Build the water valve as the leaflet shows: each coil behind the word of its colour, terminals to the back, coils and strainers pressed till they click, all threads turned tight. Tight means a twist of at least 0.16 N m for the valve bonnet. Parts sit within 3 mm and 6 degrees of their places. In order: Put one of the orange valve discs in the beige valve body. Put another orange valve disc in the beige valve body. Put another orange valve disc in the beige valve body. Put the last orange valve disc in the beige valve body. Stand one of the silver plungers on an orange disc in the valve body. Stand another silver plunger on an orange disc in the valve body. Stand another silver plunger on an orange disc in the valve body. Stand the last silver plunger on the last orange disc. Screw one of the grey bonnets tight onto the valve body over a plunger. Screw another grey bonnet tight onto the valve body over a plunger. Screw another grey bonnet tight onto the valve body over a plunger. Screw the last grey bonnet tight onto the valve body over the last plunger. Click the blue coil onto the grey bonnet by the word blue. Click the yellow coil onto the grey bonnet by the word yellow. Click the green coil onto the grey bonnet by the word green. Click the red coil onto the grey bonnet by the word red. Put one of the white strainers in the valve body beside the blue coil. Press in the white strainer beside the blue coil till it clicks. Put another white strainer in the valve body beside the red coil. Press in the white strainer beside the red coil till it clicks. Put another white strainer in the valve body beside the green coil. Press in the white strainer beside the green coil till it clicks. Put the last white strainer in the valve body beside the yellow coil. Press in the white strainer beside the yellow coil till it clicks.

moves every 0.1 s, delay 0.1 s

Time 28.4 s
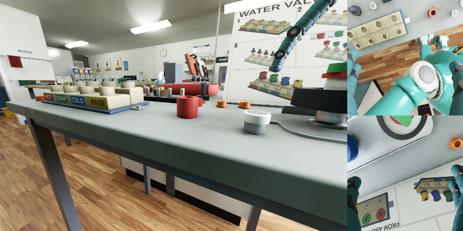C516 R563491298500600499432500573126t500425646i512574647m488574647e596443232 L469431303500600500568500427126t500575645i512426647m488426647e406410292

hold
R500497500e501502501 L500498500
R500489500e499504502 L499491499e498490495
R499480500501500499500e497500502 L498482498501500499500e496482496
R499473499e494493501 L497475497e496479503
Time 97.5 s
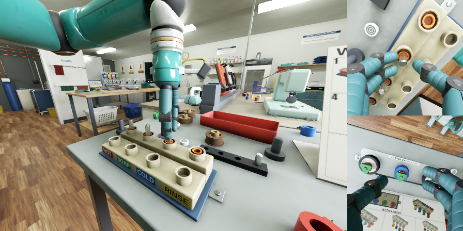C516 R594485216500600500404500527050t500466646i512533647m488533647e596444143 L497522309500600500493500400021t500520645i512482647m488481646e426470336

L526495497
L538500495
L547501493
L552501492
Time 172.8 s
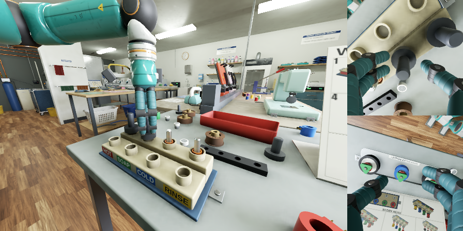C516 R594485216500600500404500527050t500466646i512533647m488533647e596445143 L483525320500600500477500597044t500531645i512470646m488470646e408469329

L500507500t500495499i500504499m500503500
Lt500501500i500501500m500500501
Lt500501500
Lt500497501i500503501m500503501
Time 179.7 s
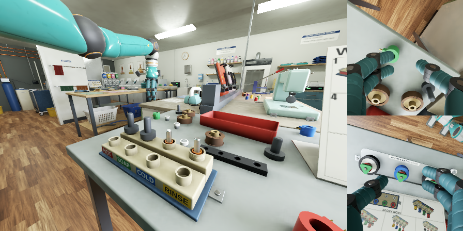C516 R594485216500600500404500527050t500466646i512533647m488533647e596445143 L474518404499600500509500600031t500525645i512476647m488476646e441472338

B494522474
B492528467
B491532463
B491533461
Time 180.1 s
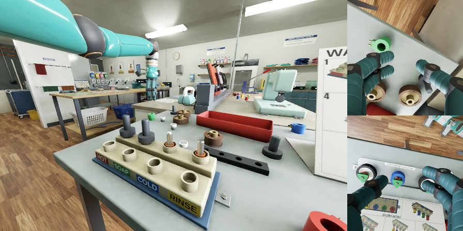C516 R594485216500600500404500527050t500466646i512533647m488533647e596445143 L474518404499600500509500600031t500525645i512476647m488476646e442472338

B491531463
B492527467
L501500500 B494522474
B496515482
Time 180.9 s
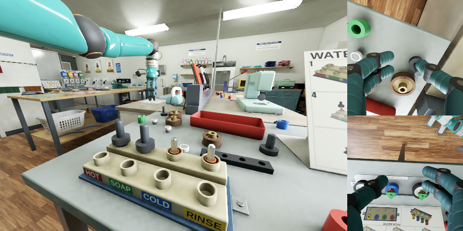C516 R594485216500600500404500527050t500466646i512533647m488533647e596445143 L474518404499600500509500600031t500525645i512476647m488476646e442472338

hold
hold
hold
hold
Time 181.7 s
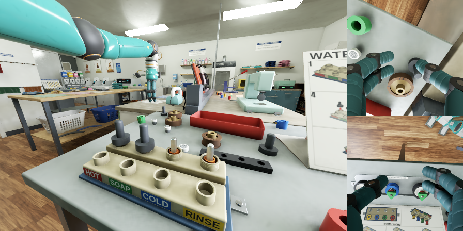C516 R594485216500600500404500527050t500466646i512533647m488533647e596445143 L474520404500600500499500600031t500525645i512476647m488476646e441473338

L500504499500493500500
hold
hold
L496498501500503500500
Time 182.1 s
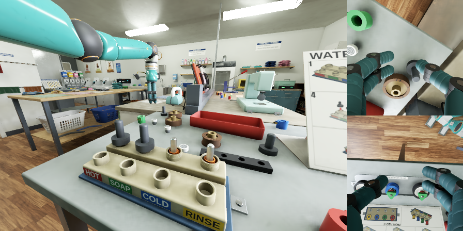C516 R594485216500600500404500527050t500466646i512533647m488533647e596445143 L474521403500600500491500600031t500525645i512476647m488476646e439474337

L492496502500506500500
L488493502500508500500
L486492502500509500500
L488493502500509500500
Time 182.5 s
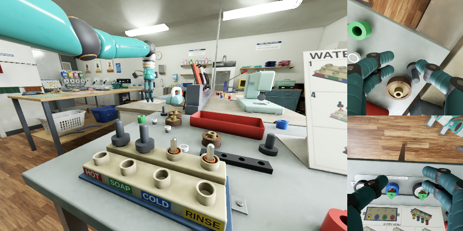C516 R594485216500600500404500527050t500466646i512533647m488533647e596445143 L470519404500600500501500600031t500525645i512476647m488476646e438473337

L493496501500507500500
L497499501
hold
hold
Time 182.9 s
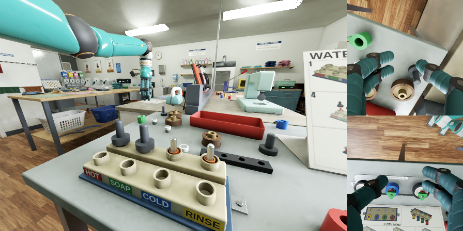C516 R594485216500600500404500527050t500466646i512533647m488533647e596445143 L467518405500600500508500600031t500525645i512476647m488476646e437472337

hold
B499502497
B495508488
B491516476
B487524465
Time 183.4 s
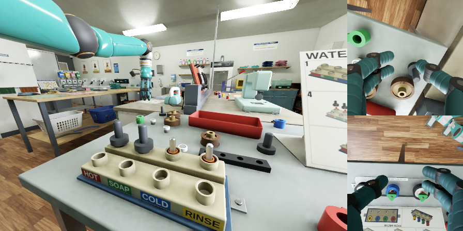C516 R594486216500600500404500527050t500466646i512533647m488533647e597445144 L467518405500600500508500600031t500525645i512476647m488476646e436472337

B484529458
B484530456
L500500500 B485529458
B487524464
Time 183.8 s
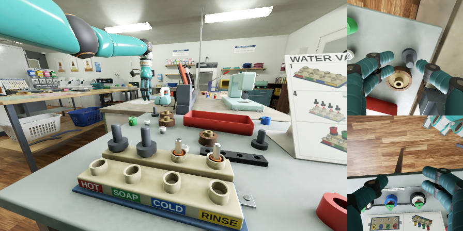C516 R594485216500600500404500527050t500466646i512533647m488533647e599445145 L467518405500600500508500600031t500525645i512476647m488476646e437472336

B491517475
B496508487
hold
hold
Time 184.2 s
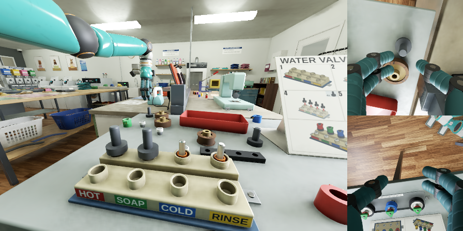C516 R594485216500600500404500527050t500466646i512533647m488533647e596445143 L467518405500600500508500600031t500525645i512476647m488476646e437472337

hold
hold
hold
hold
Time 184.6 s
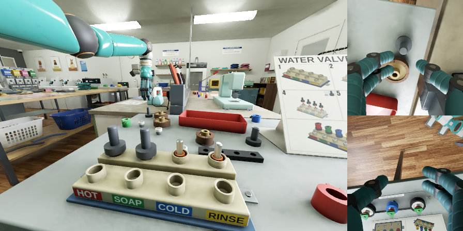C516 R594485216500600500404500527050t500466646i512533647m488533647e596445143 L467518405500600500508500600031t500525645i512476647m488476646e437472337

hold
hold
hold
L500504500
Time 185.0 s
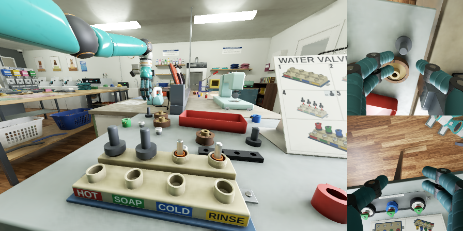C516 R594485216500600500404500527050t500466646i512533647m488533647e596445143 L467518405500600500508500600031t500525645i512476647m488476646e437472337

L500508500
L500509500
L500507500
L500504499
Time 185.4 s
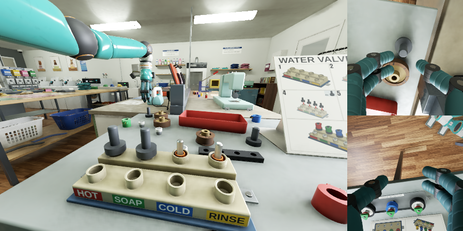C516 R594485216500600500404500527050t500466646i512533647m488533647e596445143 L467521405500600500508500600031t500525645i512476647m488476646e436473337

hold
L500500500
hold
L500501500
L499506500
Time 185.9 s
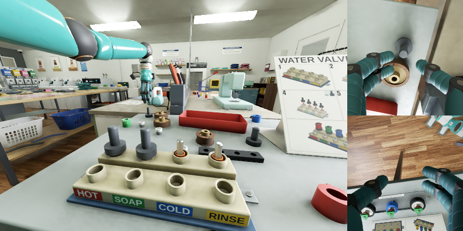C516 R594485216500600500404500527050t500466646i512533647m488533647e596445143 L467522405500600500508500600031t500525645i512476647m488476646e436474337

L499512500
L499518500
L499520500
L499518500
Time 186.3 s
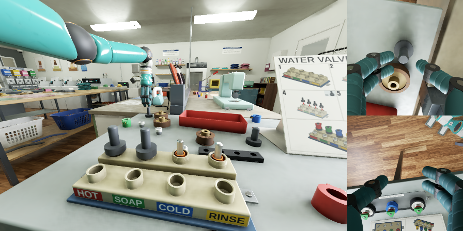C516 R594485216500600500404500527050t500466646i512533647m488533647e596445143 L466527405500600500508500600031t500525645i512476647m488476646e435476337

L500514500t500497500i500504499m500504500
L500510500t500498500i500503499m500501500
L500506500t500494498i500506498m500505499
L500503500t500499500i500501500m500501500
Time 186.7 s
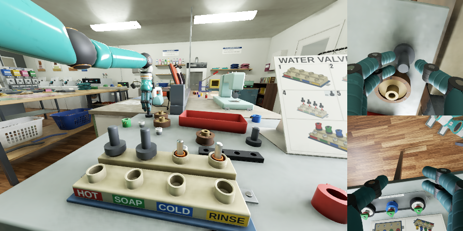C516 R594485216500600500404500527050t500466646i512533647m488533647e596445143 L466533404500600500508500600027t500523645i512478646m488478646e434479337

Lt500495499i500503499m500504499
Lt500501501i500500501m500500501
Lt500497500i500502500m500503500
Lt500498501i500502501m500502501
Lt500497500i500504500m500504500
Lt500496500i500504500m500504500
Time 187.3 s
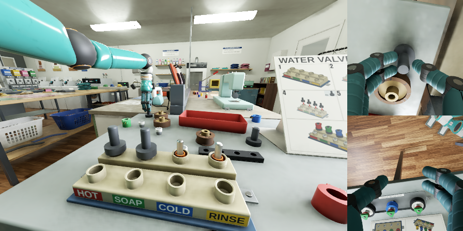C516 R594485216500600500404500527050t500466646i512533647m488533647e596445143 L466534404500600500508500600020t500519645i512481646m488481646e434479337

Lt500496500i500504500m500505500
Lt500496500i500504500m500505500
Lt500496500i500504500m500505500
Lt500501500i500504500m500500499
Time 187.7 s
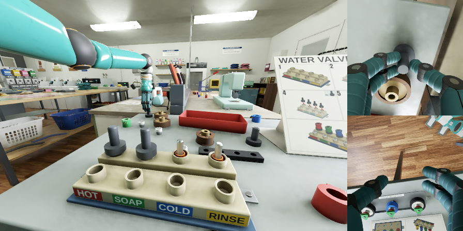C516 R594485216500600500404500527050t500466646i512533647m488533647e596445143 L466534404500600500508500600011t500514645i512486646m488486647e434479337

Li500502500m500499499
Lt500496498m500504498
Lt500491497i500503498m500507498
Lt500493498i500502499m500505499
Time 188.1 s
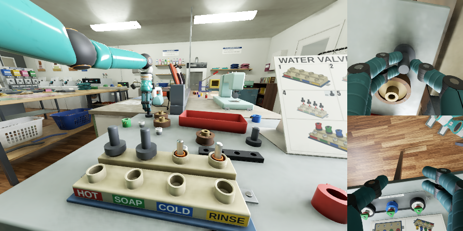C516 R594485216500600500404500527050t500466646i512533647m488533647e596445143 L466534404500600500508500600011t500515645i512488647m488486646e434479337

L500495500t500494498i500503498m500505499
L500489500t500494498i500504498m500506498
L500479500500498500500
L500469498500496500500i500504499
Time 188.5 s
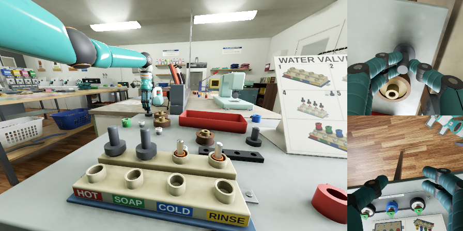C516 R594485216500600500404500527050t500466646i512533647m488533647e596445143 L466531404500600500508500600008t500513645i512488646m488487646e434478337

L503459491500495500500
L507455482500494500500
L512463468500494500500
L516476456499494500500m500507498
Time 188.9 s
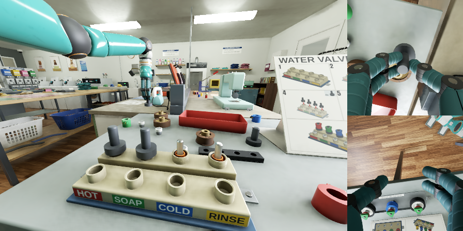C516 R594485216500600500404500527050t500466646i512533647m488533647e596445143 L468515401500600500501500600008t500513645i512488646m488487646e431471337

L519488447499494500500t500492497i500505498m500508497
L521495441499493500500i500506498
L522500438499493500500t500491497m500508497
L522501438499493500500
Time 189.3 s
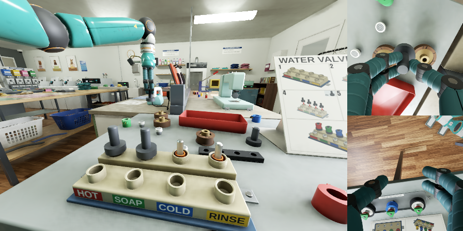C516 R594485216500600500404500527050t500466646i512533647m488533647e596445143 L475508379500600501492499600008t500513645i512488646m488487646e418469333

L522501439498493499500
L523501438498493499500
L523501439498493499500
L523500438498494499500
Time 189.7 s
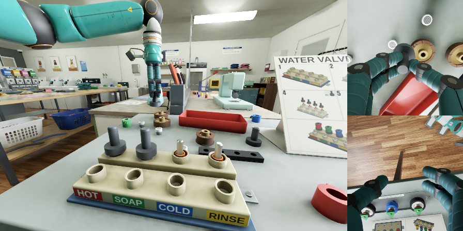C516 R594485216500600500404500527050t500466646i512533647m488533647e596445143 L484508352500600501481499598007t500513645i512489646m488487646e414468332

L523500438499494500500e517500506
L523501438499493500500e524501508
L522500439498493500500e530501509
L521501442498493500500e534498508
